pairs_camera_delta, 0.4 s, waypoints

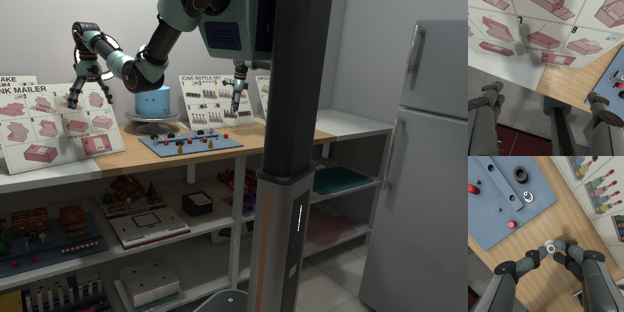R 4 -236 1723, -16 93 34, -3 -35 94, 8, tips 0 -6 144, 12 20 148, -12 19 146. L -509 -192 1240, -6 95 32, 60 -23 77, 126, tips 0 75 145, 12 -74 147, -12 -74 147. Base. Camera 466, 6 -95 -32

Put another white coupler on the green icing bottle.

R: position x=+120 y=-36 z=+80 rotation rx=-0.7 ry=+2.7 rz=+5.5 grip=-8 thumb thumb_x=+0 thumb_y=+4 thumb_z=-2 index index_x=+0 index_y=-7 index_z=-2 middle middle_x=+0 middle_y=+0 middle_z=+0 | L: position x=+0 y=+0 z=+0 | base forward=+0 left=+0 turn_left=+0.0
